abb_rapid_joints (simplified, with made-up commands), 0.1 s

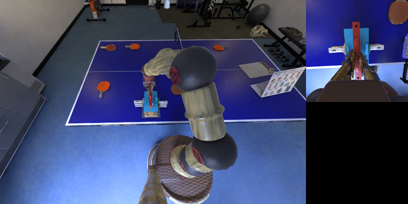R joints -21 9 34 93 -6 38 27, 564 188 306, 11 -2 -99, -3 -100 2, 12. Torso joints 324. Base. Head -3 60. Camera 44 191 1038, 49 -3 -87, -5 -100 0
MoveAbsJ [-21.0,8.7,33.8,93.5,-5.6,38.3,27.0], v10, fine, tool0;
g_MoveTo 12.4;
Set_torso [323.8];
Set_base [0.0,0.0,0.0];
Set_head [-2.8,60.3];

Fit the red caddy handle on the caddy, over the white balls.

MoveAbsJ [-21.0,8.7,33.9,93.5,-5.6,38.2,27.0], v10, fine, tool0;
g_MoveTo 0.0;
Set_base [0.1,0.0,0.0];
